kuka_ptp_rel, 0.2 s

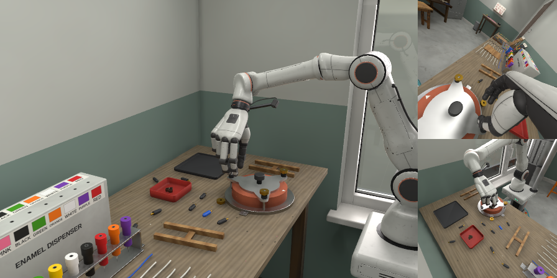R joints 3 21 86 8 96 -131, 599 100 115, -2 0 -100, -1 100 0, 42, tips 21 35 177, 34 98 178, 9 98 178, -14 57 94, -30 56 84. Torso joints 353. Base. Camera 41 1217 648, 48 -81 -33, -86 -51 -1

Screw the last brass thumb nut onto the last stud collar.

PTP_REL {A1 -3.06, A2 5.31, A3 -5.40, A4 1.07, A5 -1.79, A6 2.66}
GRIP(42.0)
